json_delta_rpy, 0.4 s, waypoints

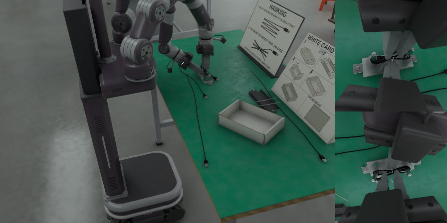R 429 39 65, -1 0 -100, 0 100 0, 17. L 402 46 34, 72 -33 -61, -37 -93 6, 0. Base. Camera -91 -1401 838, 17 81 -56, 97 -25 -7

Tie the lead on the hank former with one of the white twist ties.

{"right": {"position": {"x": 20.6, "y": 0.5, "z": -1.7}, "rotation": {"roll": 0.1, "pitch": -0.5, "yaw": 6.9}, "grip": 0.14}, "left": {"position": {"x": 4.5, "y": 0.6, "z": 0.0}}, "base": {"forward": 0.6, "left": 0.0, "turn_left": 0.0}}
